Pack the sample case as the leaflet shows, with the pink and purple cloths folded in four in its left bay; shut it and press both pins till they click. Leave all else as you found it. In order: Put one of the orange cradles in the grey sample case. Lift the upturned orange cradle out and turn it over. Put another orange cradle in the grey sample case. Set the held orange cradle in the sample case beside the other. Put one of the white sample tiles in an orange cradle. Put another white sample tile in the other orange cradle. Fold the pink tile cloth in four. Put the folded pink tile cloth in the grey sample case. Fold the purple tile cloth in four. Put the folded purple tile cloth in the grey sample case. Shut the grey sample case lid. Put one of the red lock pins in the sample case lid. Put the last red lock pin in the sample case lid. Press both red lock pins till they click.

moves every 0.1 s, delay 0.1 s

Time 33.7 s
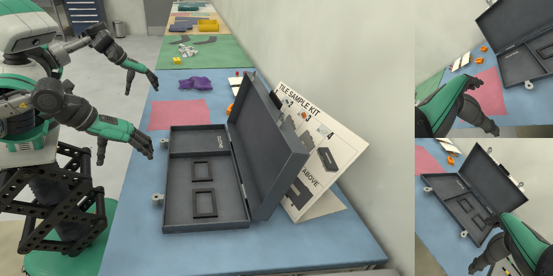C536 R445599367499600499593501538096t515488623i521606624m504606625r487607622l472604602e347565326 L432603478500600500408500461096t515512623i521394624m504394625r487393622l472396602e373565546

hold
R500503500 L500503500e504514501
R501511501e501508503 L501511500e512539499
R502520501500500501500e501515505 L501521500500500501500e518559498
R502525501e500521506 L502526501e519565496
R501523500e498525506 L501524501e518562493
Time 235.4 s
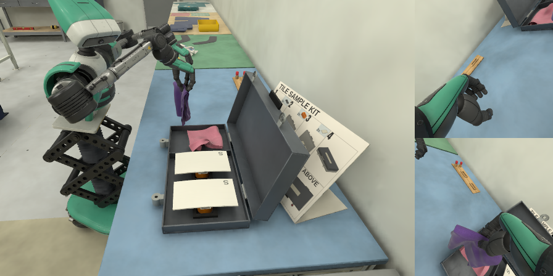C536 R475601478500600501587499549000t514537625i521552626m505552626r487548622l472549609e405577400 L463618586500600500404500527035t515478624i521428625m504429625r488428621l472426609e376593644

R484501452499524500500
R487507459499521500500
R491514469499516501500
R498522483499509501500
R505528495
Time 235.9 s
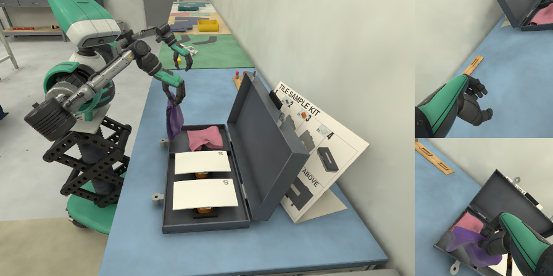C536 R467604456501600501599499511000t513538625i521552626m505552626r487548622l472549609e391586392 L463618586500600500404500527035t515478624i521428625m504429625r488428621l472426609e376593644

R514528500
R521525502
R526522502500500500500
R527521502e514495506
R527521503e515494506
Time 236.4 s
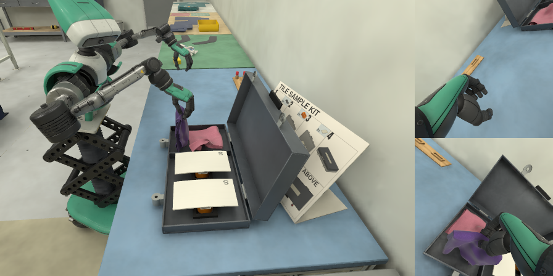C536 R477619455499600500600501508000t514538624i521552626m505552626r487548622l472549609e393588393 L463618586500600500404500527035t515478624i521428625m504429625r488428621l472426609e376593644

R527520503
R527521503
R528520502
R528520502
R527520502
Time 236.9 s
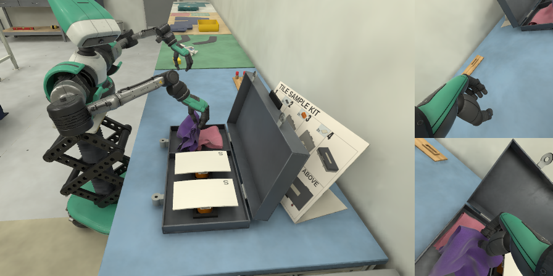C536 R489629456499600500600501508000t514538624i521552626m505552626r487548622l472549609e402586397 L463618586500600500404500527035t515478624i521428625m504429625r488428621l472426609e376593644

R527520503
R526519502e519498512
R523516502
R520513502
R518512502
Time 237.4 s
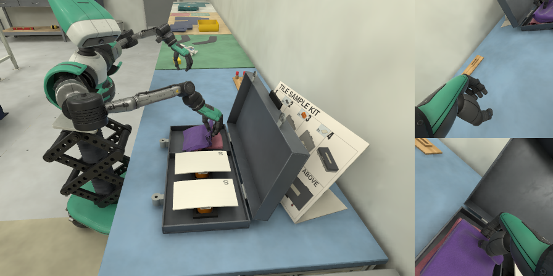C536 R504640457499600500600501508000t514538624i521552626m505552626r487548622l472549609e412586403 L463618586500600500404500527035t515478624i521428625m504429625r488428621l472426609e376593644

R516510501t506535482
R510506501t504525489i499488494m500495496r500504501l499505501
R503502500t502504497i500504499m499508499r500514501l498513501
Rt501488500i500515499m500511499r500517501l499523501
Rt501484501i500516500m500515500r501512499l501517500
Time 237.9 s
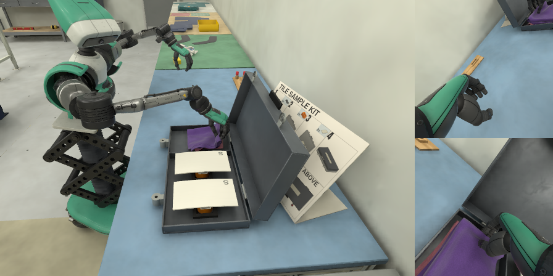C536 R509644458500600500600500508001t514539624i521554626m504555626r487554623l471554610e416587406 L463618586500600500404500527035t515478624i521428625m504429625r488428621l472426609e376593644

Rt501484501i500514500r501508499l502508499
Rt500494500i500505500m500506500r500505499l501502499
Rt500499500m500501500r500504500
R500497500i500499500
R498486500
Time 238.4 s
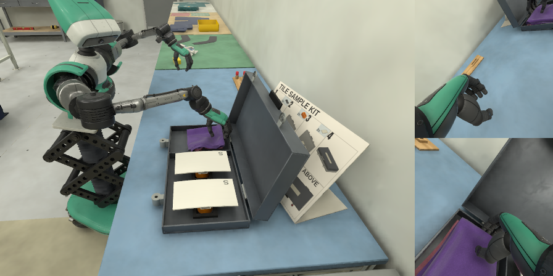C536 R509644458500600500600500508031t515524624i521570625m504570625r487569622l472571610e416587406 L463618586500600500404500527035t515478624i521428625m504429625r488428621l472426609e376593644

R496474500
R493466499
R490463499e492489495
R485459498e489488495
R481455498e487487494
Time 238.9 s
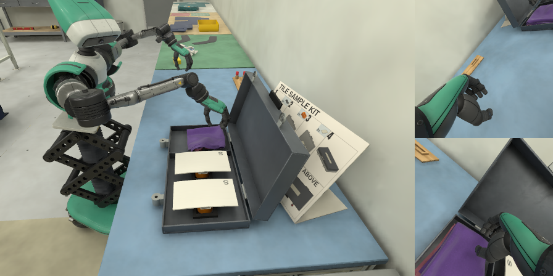C536 R507631457500600500600500508031t515524624i521570625m504569625r488570622l472571610e414584404 L463618586500600500404500527035t515478624i521428625m504429625r488428621l472426609e376593644

R480454495
R481453492
R485455485500501500500
R489455478500501498500
R494457472500502497500
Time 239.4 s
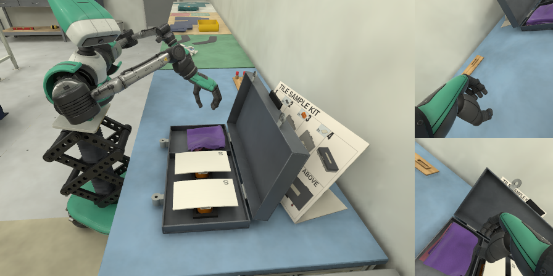C536 R497605453501600500600499507031t515524624i521570625m504569625r488570622l472571610e407579401 L463618587500600500404500527035t515478624i521428625m504429625r488428621l472426609e376593644

R498460468500502497500
R500462466500502497500
R502463464500503496500e491492498
R502464464500503496500e494490500
R502463464500503496500e497493501
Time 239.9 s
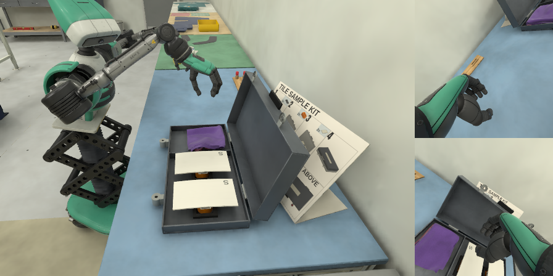C536 R497584435508600501600492503031t515524624i521570625m504569625r488570622l472571610e402577399 L463618586500600500404500527035t515478624i521428625m504429625r488428621l472426609e376593644

R502464465500503497500
R502466466499502497500
R502472473499502497500
R501480481
R500489490500501499500
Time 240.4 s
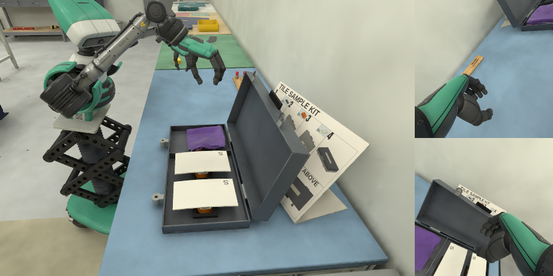C536 R498567418513599500599487499031t515524624i521570625m504569625r488570622l472571610e402573400 L463618586500600500404500527035t515478624i521428625m504429625r488428621l472426609e376593644

hold
hold
R500500500
hold
hold
R500500500
R501500500
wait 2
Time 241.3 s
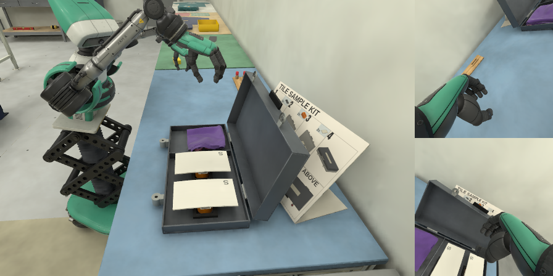C536 R498566417514599500599486498031t515524624i521570625m504569625r488570622l472571610e402572401 L463618586500600500404500527035t515478624i521428625m504429625r488428621l472426609e376593644

hold
B502499501
B508497505
B517494510
R503502500500500500500 B525490514
B531488517
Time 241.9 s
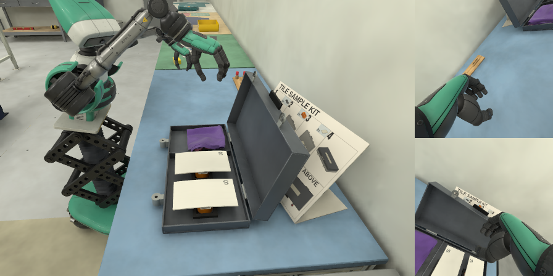C536 R500565418514599500599486499031t515524624i521570625m504569625r488570622l472571610e407572401 L464618587501600500404501526035t515478624i521428625m504429625r488428621l472426609e377593643

B534487519
B534487519
B531487517
B526490514
B519493510
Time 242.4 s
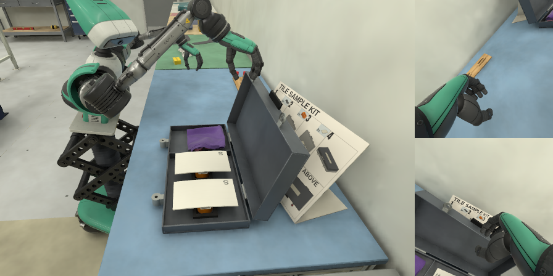C536 R527566423514599501599486506031t515524624i521570625m504569625r488570622l472571610e432572400 L479618590500600500402500520035t515478624i521428625m504429625r488428621l472426609e386593640

B510496506
hold
hold
hold
hold
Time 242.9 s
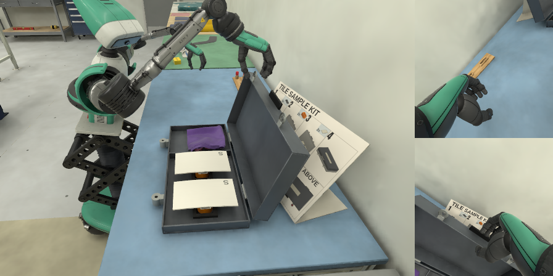C536 R533566425514599501599486508031t515524624i521570625m504569625r488570622l472571610e440572400 L482618591500600500402500518035t515478624i521428625m504429625r488428621l472426609e389593639

hold
hold
hold
R512502498
R526506497500501500500r500499500
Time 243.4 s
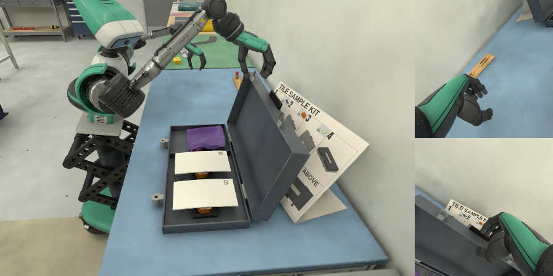C536 R534566425514599502599486508031t515524624i521570625m504569625r488570622l472571610e440572400 L482618591500600500402500518035t515478624i521428625m504429625r488428621l472426609e389593639

R535514499499501502500t500501500i500499500m500499500
R535519501499500504500
R529519502500500504500t500505500i500498500
R521514502500500503500t500501500i500499500
R511507501
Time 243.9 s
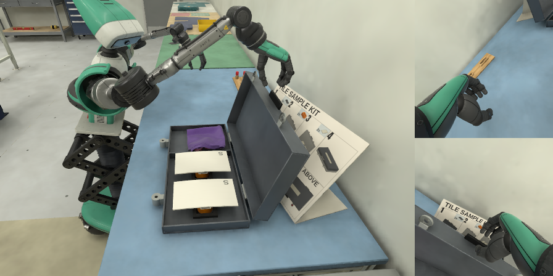C536 R549573425509600501599491508028t515526624i521568625m504569625r488569622l472571610e449570409 L482618591500600500402500518035t515478624i521428625m504429625r488428621l472426609e389593639

R503502500t500498500
hold
hold
R497509500500500501500t500502500i500499500m500498500r500498500l500498500
R494517500t500506499i500498500r500497500l500497500
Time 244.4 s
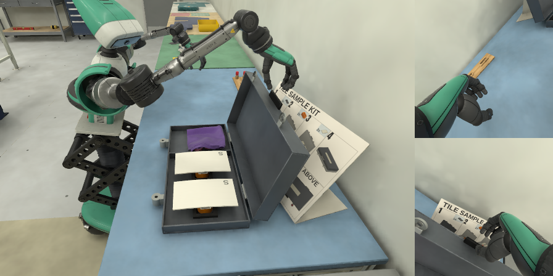C536 R552575425508600501599492508028t515525624i521568625m504569625r488569622l472571610e451570411 L482618591500600500402500518035t515478624i521428625m504429625r488428621l472426609e389593639

R488517498t500502500m500498500
R481511498t501507498i500497499m500498499e481509480
R474503498t501515496i500492498m500495499e478506480
R468499498t500502500i500497500m500498500r500497500l501497500
R465498497500500500500t500500501i500497500m500498500r500499500l501495500
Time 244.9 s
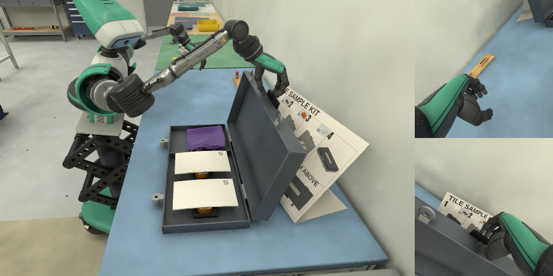C536 R544580424508600501599492508017t516535622i521566625m504567625r488566622l472568610e445574402 L482618591500600500402500518035t515478624i521428625m504429625r488428621l472426609e389593639

R463495497500500498500t499490503i500502501m500501501r500501500l500500499
R460497496500500497500
R458500496501499497500t499491502
R458502497501496495500t500492501m500499499l500501500
R460504497501493493500i500499500r500499500
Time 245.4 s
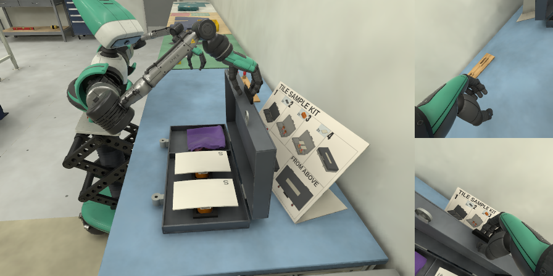C536 R524579423513599501599487508019t515532624i521566626m504566626r488566622l472567609e431582392 L482618591500600500402500518035t515478624i521428625m504429625r488428621l472426609e389593639

R461506497502489492500
R462507498502485491500l500499500
R465508499503483492500t500502500i500499500
R469508499503483493500t500503500e471530497
R472509498503482494500e478529500
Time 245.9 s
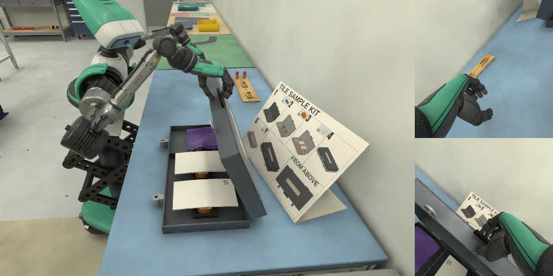C536 R505582422527596508592472527024t515526625i521565626m504565625r488565622l472567609e412598385 L482618590500600500402500518035t515478624i521428625m504429625r488428621l472426609e389593639

R475509499503481494500l500501500e478526501
R476510499504481495500i500501500e478519502
R476511498504481495500m500501501r500501500e479517503
R477511498504481495500l500501500
R477514498504482496500t500499499i500502499m500502500r500502500l500502500
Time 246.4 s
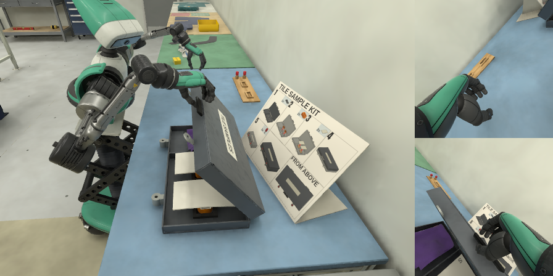C536 R491588422532592523575460553023t515527625i521565626m504565625r488565622l472568609e400611385 L482618591500600500402500518035t515478624i521428625m504429625r488428621l472426609e389593639

R476516498504482496500i500502500
R476518498505481496500m500502500r500502500
R477519497505481496500t499499500i500501500l500501500
R478520497505482497500t499498500i500502500m500503500r500503500l500503500e493517507
R478523498505485497500e491519509
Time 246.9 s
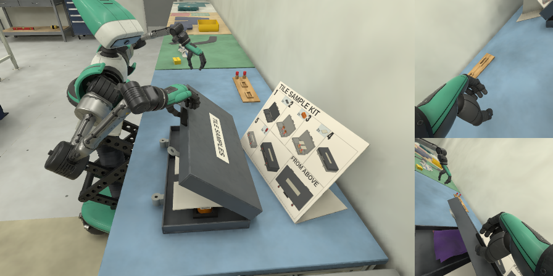C536 R478597422529587540550450571027t516525624i521567626m504568625r488568622l472570609e392621389 L482618591500600500402500518035t515478624i521428625m504429625r488428621l472426609e389593639

R478526498505488498500t498497500i500503500m500503500r500503500l500503500
R479529498505490498500t498497500i500503500m500502500l500502500e479513511
R481530498505491498500t498497500i500503500m500502500r500502500l500503500e478508510
R484528498504493498500t498497500m500502500r500502500e482509510
R487526498503495499500t498497500i500503500m500503500r500503500l500503500e487511511
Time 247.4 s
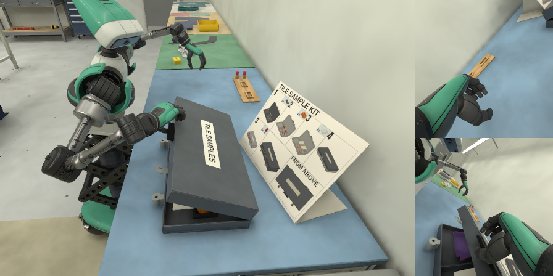C536 R467609422524582552533442575035t516521624i521571625m504571625r488572622l472573609e383630394 L482618591500600500402500518035t515478624i521428625m504429625r488428621l472426609e389593639

R491524498503497499500t497498499i500502500
R493522498t497498499i500503500m500503500r500503500l501503500
R494522498502500500500e486502507
R495522498502500499500t496499500i500502500m500502500r500502500l500502500e484497505
R496520498502500499500e486498505
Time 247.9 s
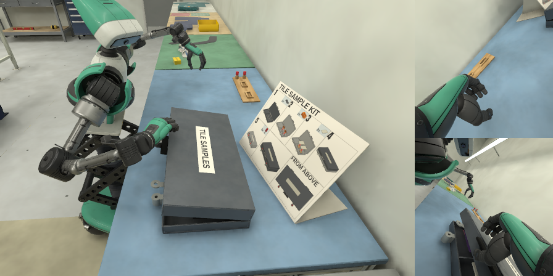C536 R460622422522578558527438573044t516516624i521575626m504575625r488576622l473578609e375635400 L482618591500600500402500518035t515478624i521428625m504429625r488428621l472426609e389593639

R498517499t496500500i500502500m500502500r500502500l500502500
R499515499
R499514499i500502500m500502500r500502500l500502500e495495500
R500513499t496502500e494492498
R501513499i500502500m500501500r500502500l500501500e495492498
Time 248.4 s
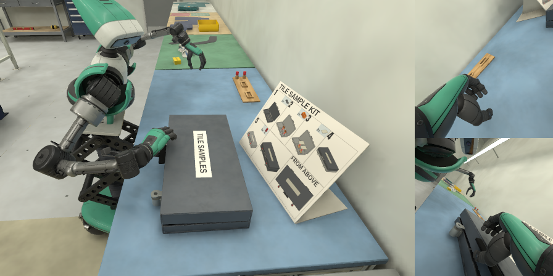C536 R458633423523577560527436572050t516513624i521578626m504578625r488578622l473580609e370634403 L482618590500600500402500518035t515478624i521428625m504429625r488428621l472426609e389593639

R501513499i500501500m500501500e496493498
R500512499t496499500i500503500m500503500r500503500l500503500e496493498
R500504499t498497500i500503500m500504500r500503500
R500495500t502498500i500502500m500501500r500502500
R499490500498500501500t503496500i500503500m500502500r500503500l500502500
